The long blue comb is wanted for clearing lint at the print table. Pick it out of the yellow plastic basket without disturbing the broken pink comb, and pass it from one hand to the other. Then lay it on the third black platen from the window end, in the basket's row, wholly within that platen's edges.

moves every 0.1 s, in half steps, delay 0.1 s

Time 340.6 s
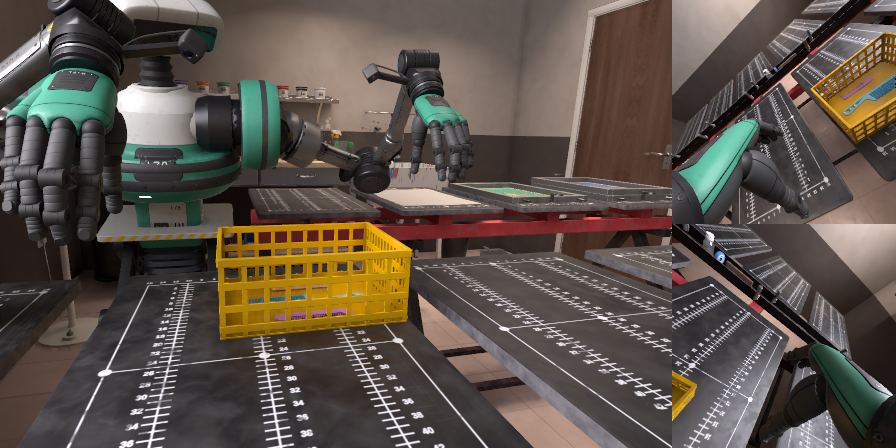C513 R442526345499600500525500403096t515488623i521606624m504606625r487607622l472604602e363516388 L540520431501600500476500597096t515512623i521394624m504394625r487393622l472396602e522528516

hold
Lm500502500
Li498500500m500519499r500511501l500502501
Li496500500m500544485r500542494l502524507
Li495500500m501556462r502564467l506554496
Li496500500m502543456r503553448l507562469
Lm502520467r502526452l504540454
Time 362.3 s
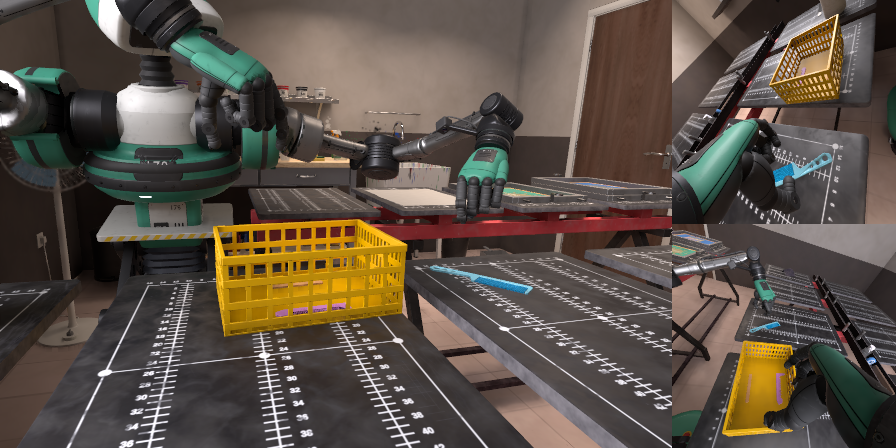C513 R469508385502593536600500494048t515503625i515590625m506543574r490540566l478539560e366483389 L557541427498600501552500586030t516484607i516422608m506456574r490459565l478461559e528519509

Lr500501501
hold
R511502499496496499500
R528508497488492499500
R549522494482488499500
R565536487478484499500
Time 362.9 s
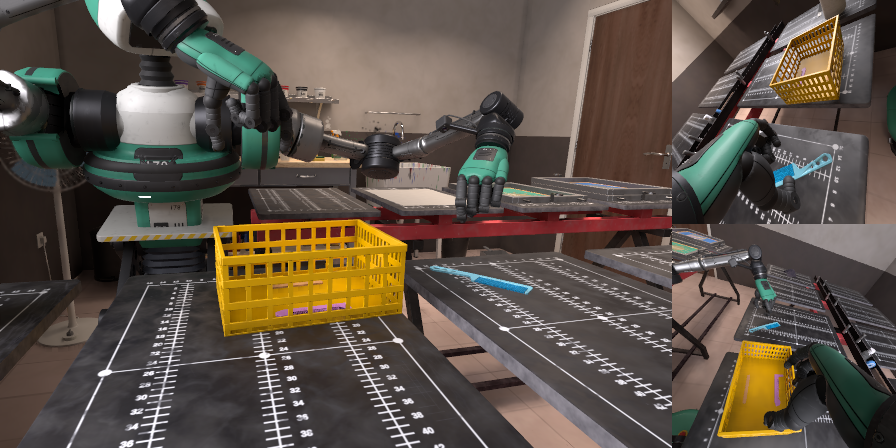C513 R473510384501595531600499498048t515503625i515590625m506543574r490540566l478539560e372484391 L557541427498600501552500586030t516484607i516422608m506456574r490460566l478461559e528519509

R571552487476482498500
R567564486474482498500
R557578487472482497500
R546588491472482495500e540530514 L500498502
R531586493476484496500
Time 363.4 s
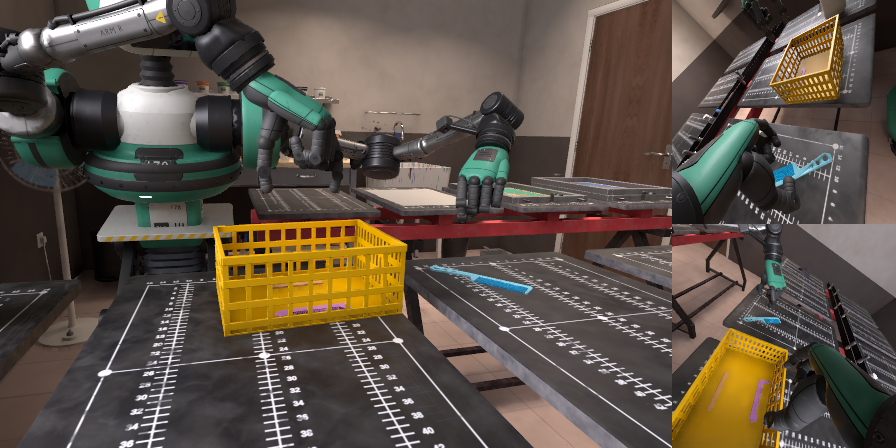C513 R490526380499600509599500514048t515503625i515590625m506543574r490540566l478539560e389491396 L557542427498600501552500586030t516484607i516422608m506456574r490460566l478461559e528519509

R518576494480486497500
R509560496486490499500
R504542499
R501524496
R501510490
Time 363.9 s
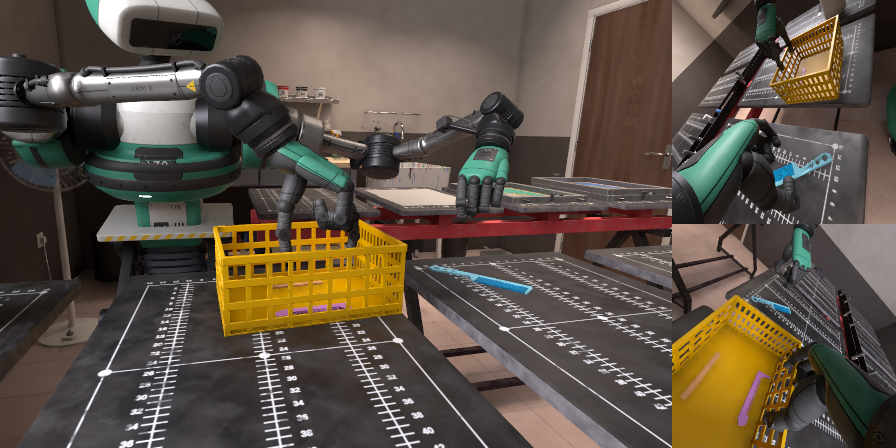C513 R494543378500600497597500523048t515503625i515590625m506543574r490540566l478539560e391497397 L557541427498600501552500586030t516484607i516422608m506456574r490460566l478461559e528519509

R504502484
R505500481
R505500481
R504498483
R501498486
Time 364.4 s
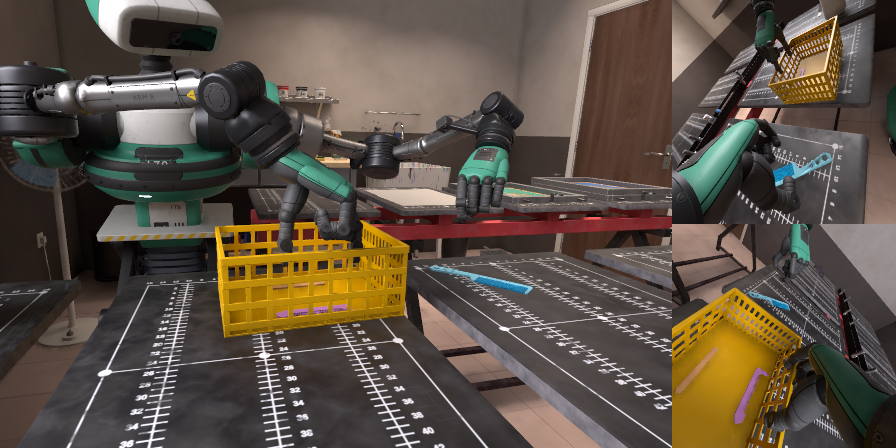C513 R495543374500600497597500523048t515503625i515590625m506543574r490540566l478539560e395498399 L557541427498600501552500586030t516484607i516422608m506456574r490460566l478461559e528519509

R502498490
hold
R500500498
R499498504
R498496510
